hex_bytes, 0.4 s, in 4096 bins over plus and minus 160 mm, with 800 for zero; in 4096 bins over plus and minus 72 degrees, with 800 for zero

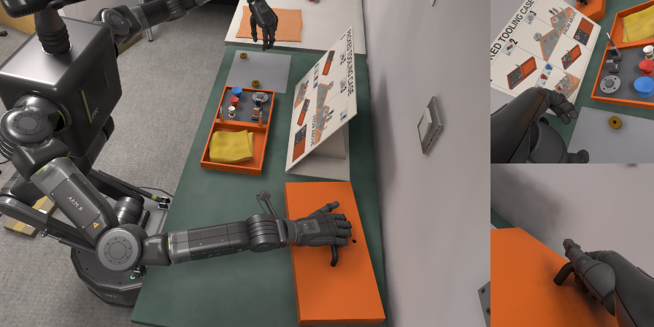R 220 832 465, 49 86 18, 85 -51 13, 0, tips 64 96 80, 23 62 93, 5 64 98, -12 59 93, -30 54 80. L 57 709 1155, 0 100 0, -58 0 81, 46, tips 15 -16 124, 23 -77 125, 6 -77 125, -10 -40 66, -21 -39 60. Base. Camera 862, 0 77 64, 100 0 0

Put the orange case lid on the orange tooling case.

7FB7E5812800800800FFF80080080080080080080080080080080080080080080080080080080080080085F800800800800800800800800800800800800800800800800800800
